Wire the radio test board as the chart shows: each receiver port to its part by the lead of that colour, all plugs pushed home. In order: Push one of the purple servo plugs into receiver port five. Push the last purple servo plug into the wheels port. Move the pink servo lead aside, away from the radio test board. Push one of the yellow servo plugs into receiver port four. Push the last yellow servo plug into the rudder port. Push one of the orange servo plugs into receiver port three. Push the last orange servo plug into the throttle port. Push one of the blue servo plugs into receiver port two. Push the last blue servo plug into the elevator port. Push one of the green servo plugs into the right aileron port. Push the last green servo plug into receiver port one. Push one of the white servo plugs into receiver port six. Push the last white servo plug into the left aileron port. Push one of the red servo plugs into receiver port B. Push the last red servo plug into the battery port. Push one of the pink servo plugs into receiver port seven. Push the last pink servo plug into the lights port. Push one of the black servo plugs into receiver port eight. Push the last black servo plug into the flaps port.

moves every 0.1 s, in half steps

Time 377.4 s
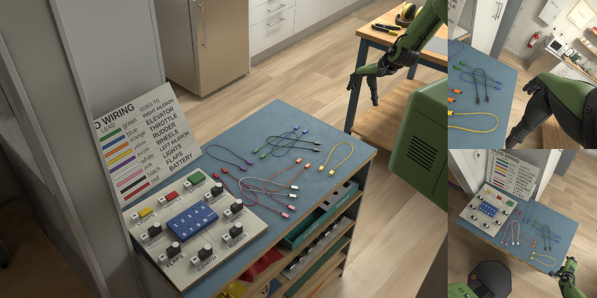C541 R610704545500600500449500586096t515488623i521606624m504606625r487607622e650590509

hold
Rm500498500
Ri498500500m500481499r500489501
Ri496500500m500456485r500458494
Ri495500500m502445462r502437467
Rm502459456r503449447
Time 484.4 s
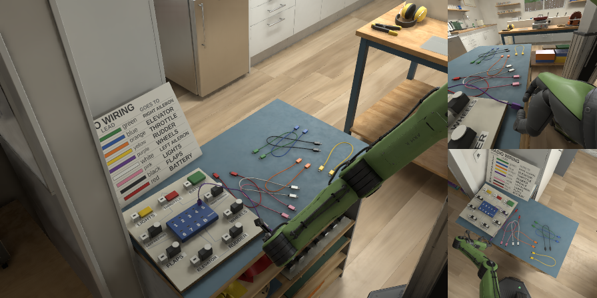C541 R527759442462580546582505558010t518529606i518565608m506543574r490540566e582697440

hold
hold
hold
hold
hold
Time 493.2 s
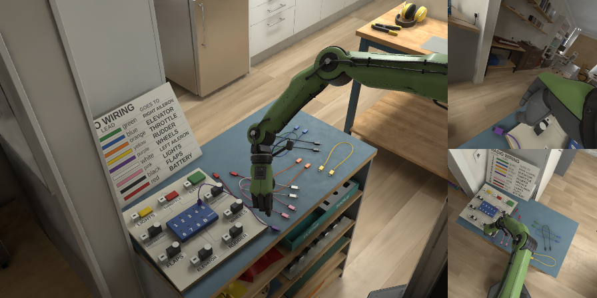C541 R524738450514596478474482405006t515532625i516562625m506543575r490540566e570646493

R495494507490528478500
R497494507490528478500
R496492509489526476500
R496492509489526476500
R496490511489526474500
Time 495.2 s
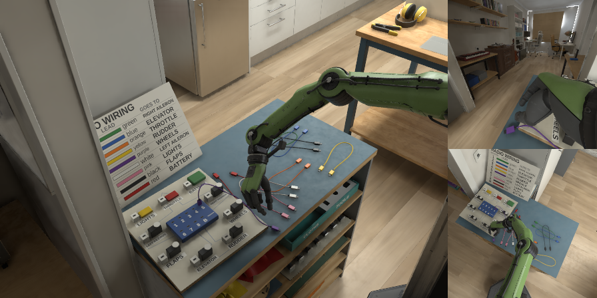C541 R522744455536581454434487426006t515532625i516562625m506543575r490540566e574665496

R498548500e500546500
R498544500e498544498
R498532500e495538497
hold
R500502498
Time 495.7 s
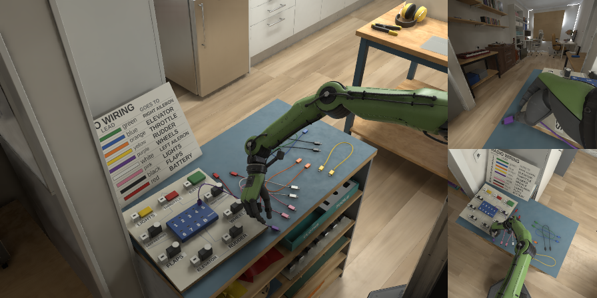C541 R522754455537581454435487425006t515532625i516562625m506543575r490540566e573675495

hold
hold
hold
R507510493
R513516485
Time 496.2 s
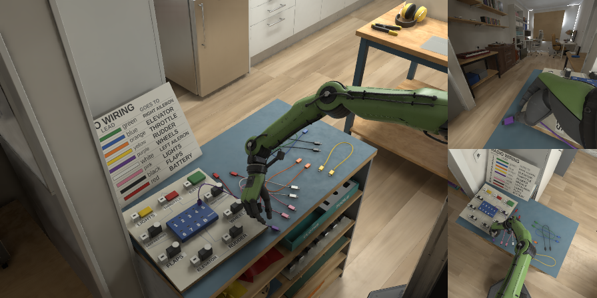C541 R522754455537581454435487425006t515532625i516562625m506543575r490540566e574675496

R517520482502502500500
R515522485502502502500
R510522490503504504500
R505520495503504504500
R504516497503504504500
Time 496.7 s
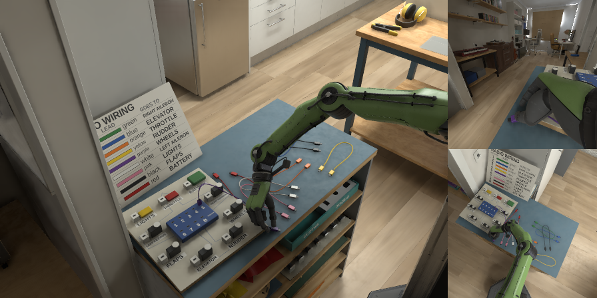C541 R525759451535582454433487426006t515532625i516562625m506543575r490540566e575676497

R504514497
R504512497500502502500t498497500
Rt497495500
Rt495494501
Rt494493502
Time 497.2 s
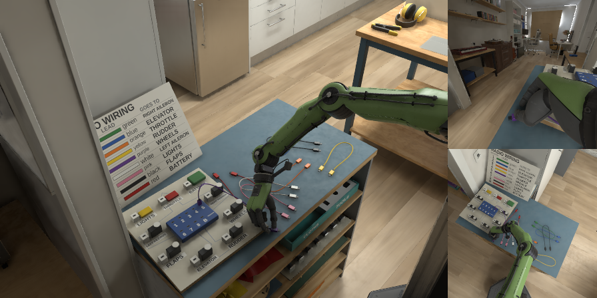C541 R526761451533583455433487427003t519535623i516562625m506543575r490540566e576676497

R502506498t493493502
R502502498500500498500t493492502
R500496500498498498500t492492502
R498488502497496496500t493491502
R495480507497494496500t493492501
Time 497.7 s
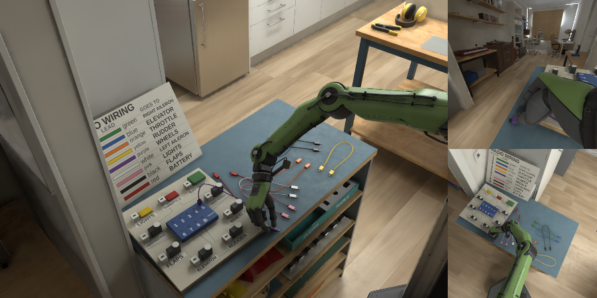C541 R525759451536582455434488426010t513528625i516562625m506543575r490540566e575676497

R494474509497494494500
R493472507497494494500t501502500
R497482505t505505499
Rt505505499
R500498500
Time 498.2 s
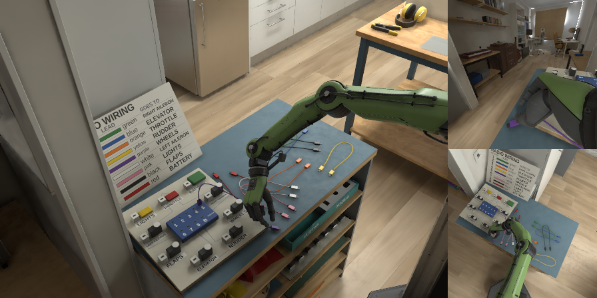C541 R524755453539580455436489424008t514530624i516562625m506543575r490540566e573674496

hold
hold
Rt500501500
Rt500499501i499502501
Rt500490502i499510502
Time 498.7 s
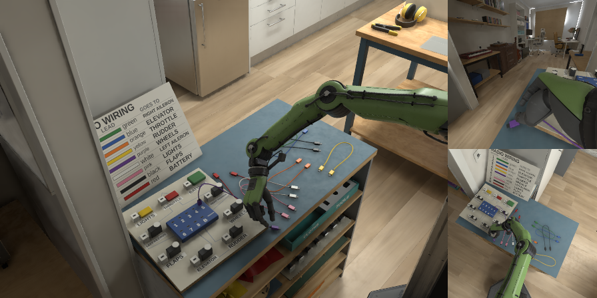C541 R524754453539580454436489424008t515530625i515563626m506543575r490540566e573674496

Rt500477502i499525502
Rt500464499i498530500
Rt501469498i500526498
Ri501517497
Rt500491498i501511498
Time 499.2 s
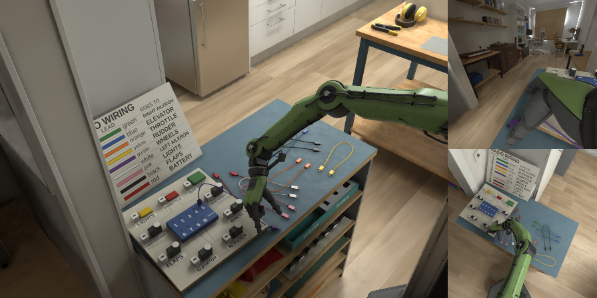C541 R524754453539580454436489424064t515492624i514598626m506543575r490540566e573674496

Rt500496499i501507499
Rt500497499i501504499
hold
hold
R502496500i500502499
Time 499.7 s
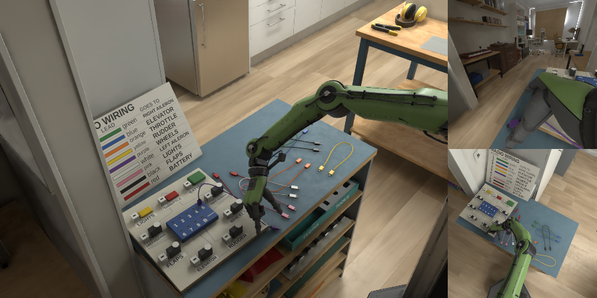C541 R524754453539580454436489424071t515488623i516604624m506543575r490540566e573674496

R502484500e500486500
R500474500e500476500
R500472500e500474500
hold
hold
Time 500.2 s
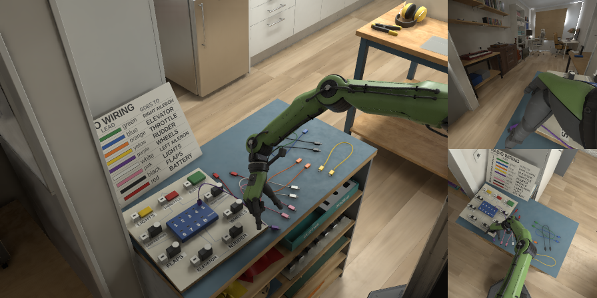C541 R524750453539580454436488424070t515488623i516602625m506543575r490540566e573669495

hold
hold
hold
hold
hold
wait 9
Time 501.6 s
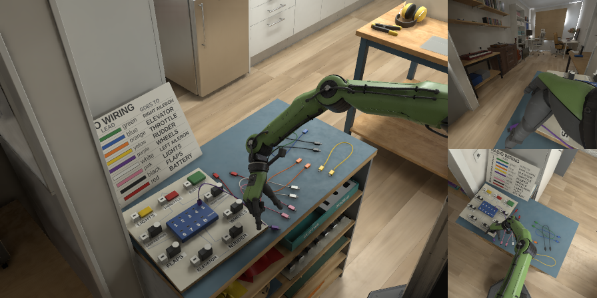C541 R524750453540580454436489424070t515488623i516602625m506543575r490540566e573669495

R502508500504492509500t499510501i499496500
R504516501510486520500t499516501i499489500
R504516501513480526500t500515499
R504512499515476526500t500512493i500494498
R504512499515474524500t501512485i500492488
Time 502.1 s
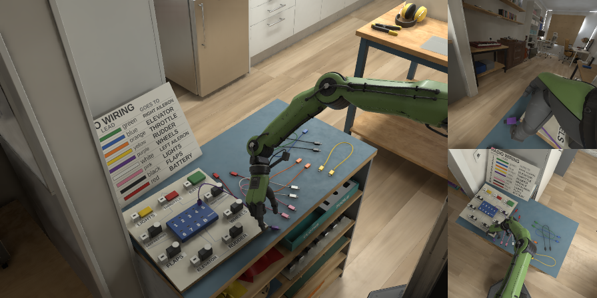C541 R525753453531589466448486416046t515506622i515590625m506543575r490540566e572666495

R504512497513472524500t501510485i501488482
R506512497513472524500t501511489i501490485
R506510497512472522500t501512495i501491492
R507512497512474520500t501511498i501490498
R508516498510478518500t501509500i501488500
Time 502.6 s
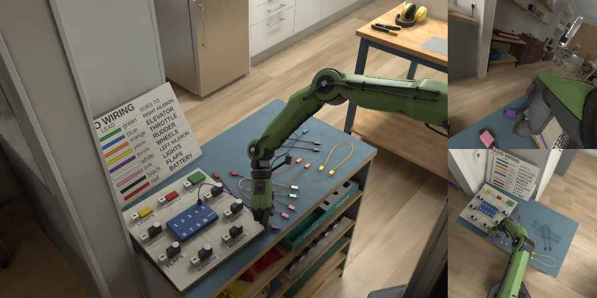C541 R526757453517597484475489404017t517525606i517571608m506543575r490540566e569662493

R504514499507486513500t500498499i500499499m500500499r500500499
Rt499495500i500498500m499500500r500500499
R500500498t500499500i500497500m500501500r499500500
Rm500500501r500500501
Rt501504500
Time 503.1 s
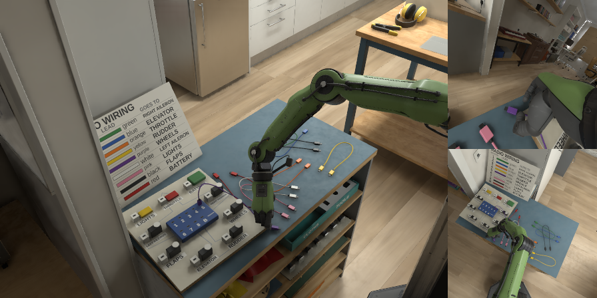C541 R526758453514598487480490403014t517525607i517565608m506544574r490540566e568661492

Rt500504500i500499500
Rt501502500i500502502
Rt501495509i498509511
Rt502482517i497524517m500500499
Rt498468516i498532513
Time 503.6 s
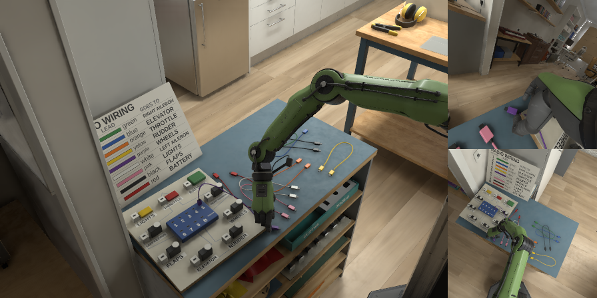C541 R526758453514598487480490403032t519516620i515583623m506543574r490540567e568661492

Rt497468508i500526505
Rt498479501
Rt499491498i501507498
Rt499496499i500504499
hold
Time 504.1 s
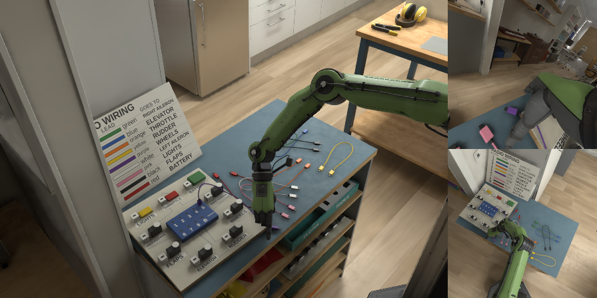C541 R526758453514598487480490403070t515489623i515604624m506543574r490540567e568661492

hold
hold
R500482500497496494500t500511502i500492502
R498464500496492489500t500514502i500484502
R496446501493488483500t500514501i500484501
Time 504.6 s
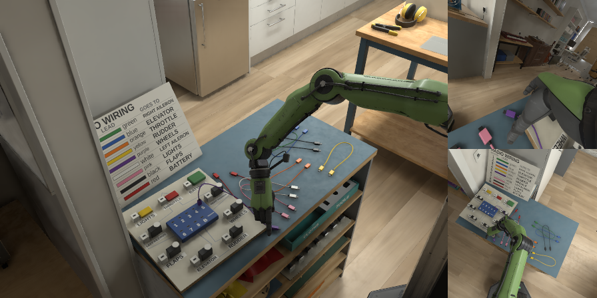C541 R526754453520597485483488402056t515498625i515593626m506543574r490540567e567660491

R498442500492488481500i500489500
R498458500493492487500i500490500
Ri500488500
Rt500501498i500489500
R502500500t500508499i500488499
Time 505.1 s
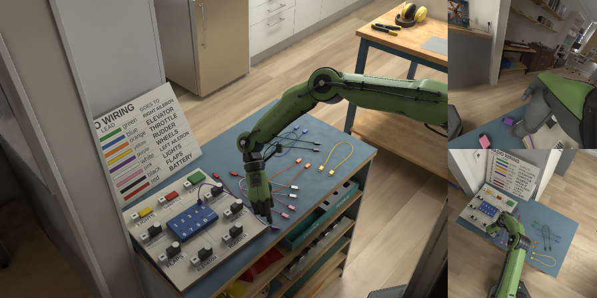C541 R526747453527595483486486402040t515505625i515576626m506543574r490540567e565658489

Rt500511500i500488500
Rt500511500i500489500
Rt500511500i500496500
Rt500510500i500497500
Rt500511500 B500500499
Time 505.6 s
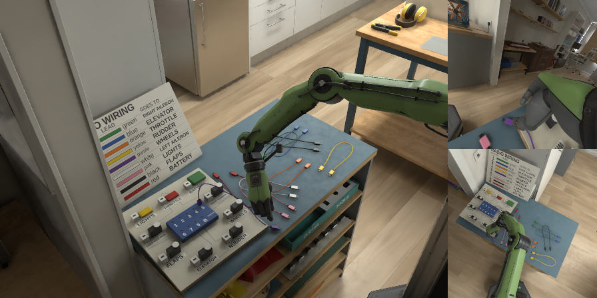C541 R526747453528595483486486402018t515522625i515565626m506543574r490540567e565658489

Rt500501500i500498500 B504500492
Rt500504499i501493498m500500499r500500498 B510500479
R500500500t500503500i500499500m500500501r500500499 B518499463
R498500500t500505500m500500501 B525499449
R498500502t499504500r500500501 B532498438
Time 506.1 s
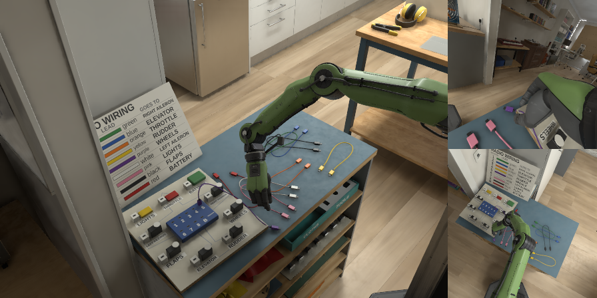C541 R524747465525595479475486404010t515528624i516563626m506543574r490540565e567658494

Rt500503499i500497499m500500499 B536498430
R500502500500502500500t500501500i500501500m500501500 B538497425
B538497423
R502500502 B538497425
B535498431
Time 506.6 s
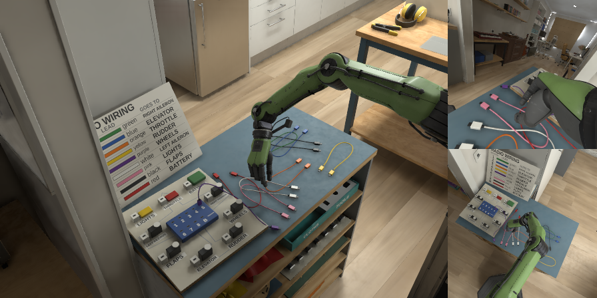C541 R526747488520594474452486413009t515530624i516564626m506544574r490540566e575658507

B531498439
R500498498 B525499449
B519499462
R502498498 B511499478
hold
